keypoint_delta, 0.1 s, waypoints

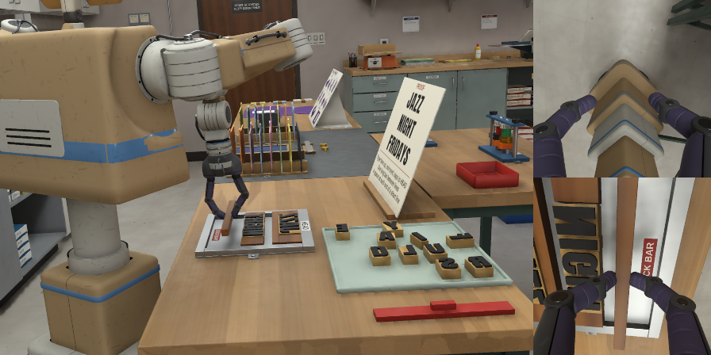R -114 408 1281, 7 100 0, -100 7 1, 10, tips 0 -13 145, 0 14 146. L -486 350 1527, 0 100 1, 97 0 25, 56, tips 0 37 146, 0 -36 147. Base. Camera 467, -1 25 97, 100 6 0

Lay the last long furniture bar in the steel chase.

R500523507490500489509499488t500519490i500469484 L500500500504500501495500499t500500500i500500500 B499500499
